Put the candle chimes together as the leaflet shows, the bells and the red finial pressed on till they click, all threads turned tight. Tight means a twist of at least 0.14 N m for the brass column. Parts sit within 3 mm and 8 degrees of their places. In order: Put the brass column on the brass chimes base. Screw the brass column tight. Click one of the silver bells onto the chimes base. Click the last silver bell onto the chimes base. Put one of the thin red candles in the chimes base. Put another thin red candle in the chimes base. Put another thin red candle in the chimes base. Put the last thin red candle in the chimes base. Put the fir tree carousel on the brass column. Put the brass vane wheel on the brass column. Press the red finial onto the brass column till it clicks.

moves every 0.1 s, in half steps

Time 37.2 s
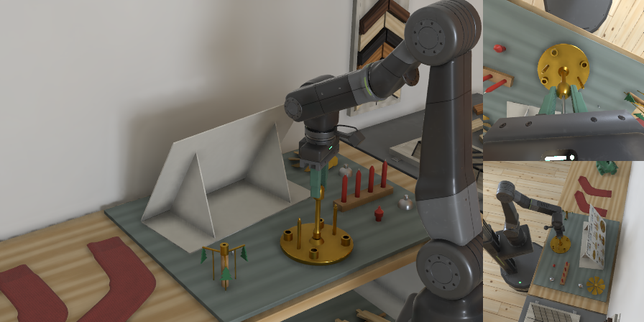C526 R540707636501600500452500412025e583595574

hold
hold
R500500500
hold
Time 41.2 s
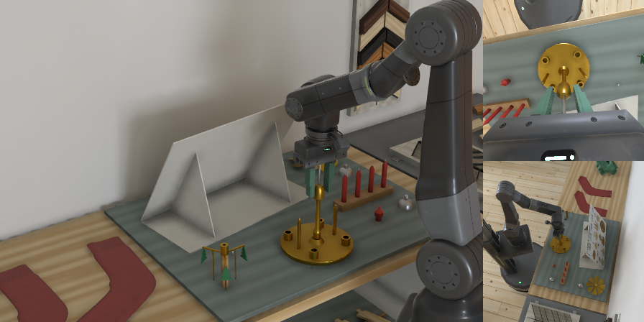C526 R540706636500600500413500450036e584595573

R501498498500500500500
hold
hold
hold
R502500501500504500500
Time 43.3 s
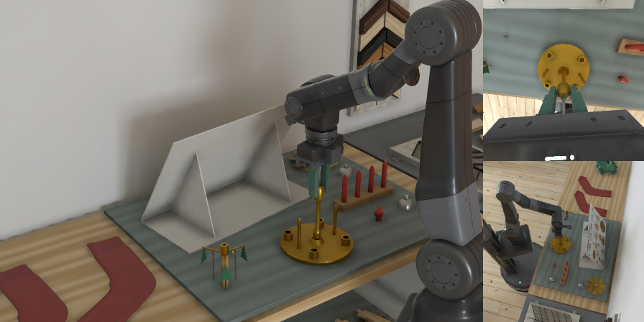C526 R540706636500600500575500566025e583595573

R503502499500610500500
R503502499500612500500
R503502499500612500500
R501502498500612500500
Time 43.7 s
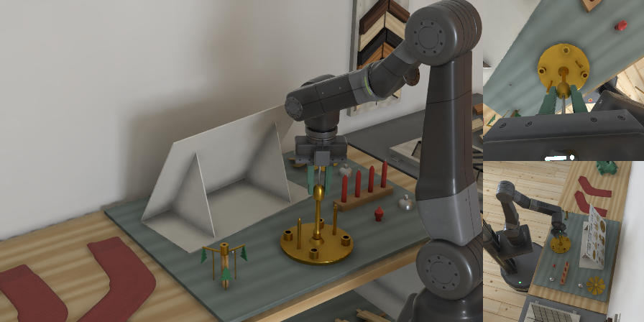C526 R540707636500600500600500490025e583595574

R501502498500610500500
R501502498500610500500
R501502498500612500500
R501502498500612500500
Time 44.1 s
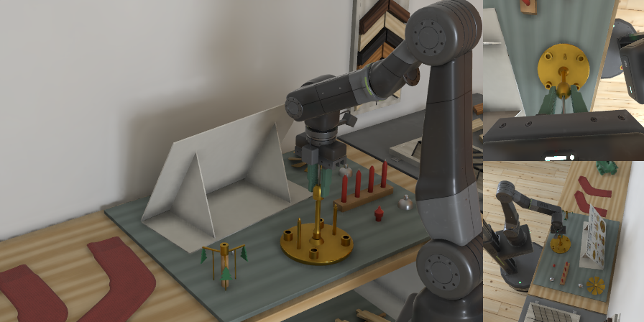C526 R540707636500600500561500421025e583595573

R501502498500610500500
R501502498500610500500
R501502498500612500500
R501502498500610500500
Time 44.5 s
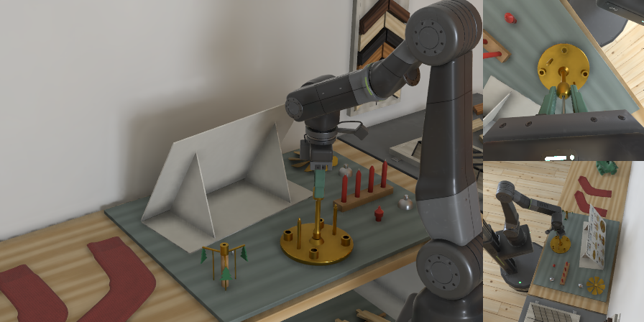C526 R540707636500600500484500401025e584595573

R501502498500574500500
R501502498500530500500
hold
hold
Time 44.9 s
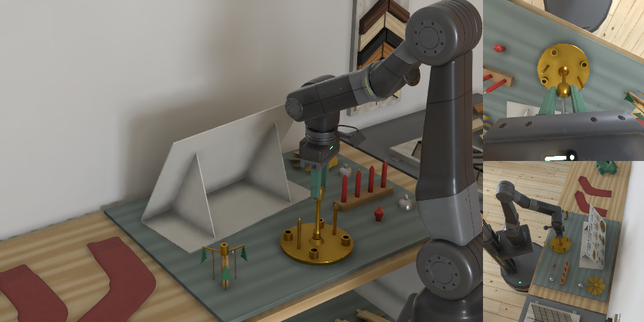C526 R540707636500600500452500412025e584595573

R500502500500500500511
hold
hold
hold
R501500498500496500500
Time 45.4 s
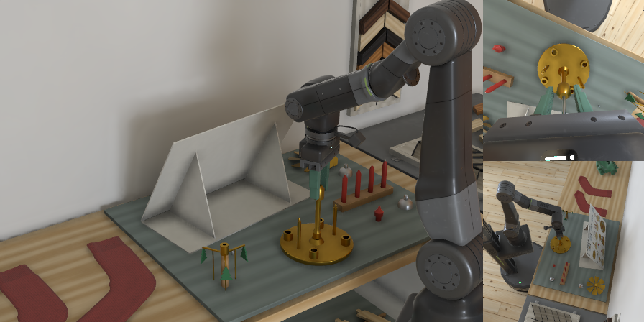C526 R540707636500600500452500412036e583595574

R501498498500462500500
R501498498500420500500
R500498500500396500500
R501500498500390500500
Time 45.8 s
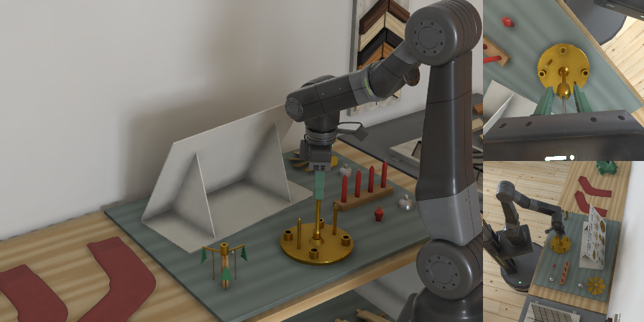C526 R540707636500600500498500400036e583595574

R501500498500390500500
R501500498500390500500
R500498500500388500500
R500500500500388500500
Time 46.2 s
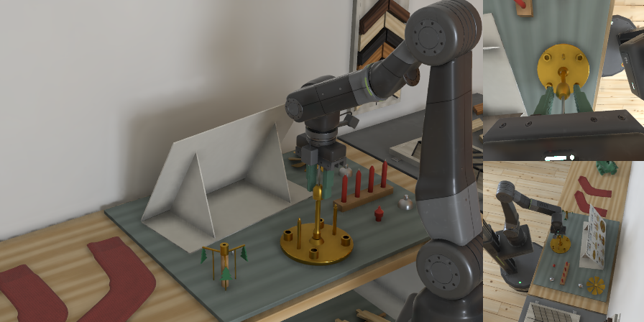C526 R540707636500600500572500431036e583595573

R500500500500390500500
R501500498500390500500
R501498498500390500500
R501498498500390500500
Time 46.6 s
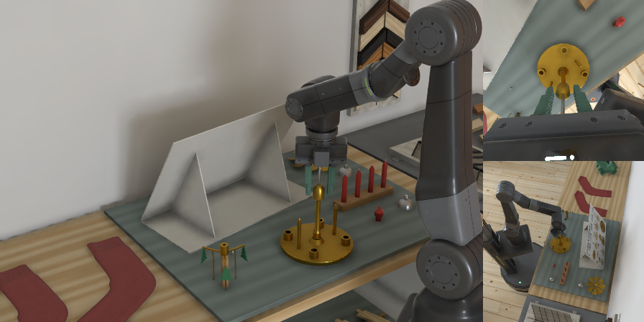C526 R540707636500600500600500505036e583595573

R500500500500388500500
R500500500500388500500
R501500498500390500500
R501498498500390500500
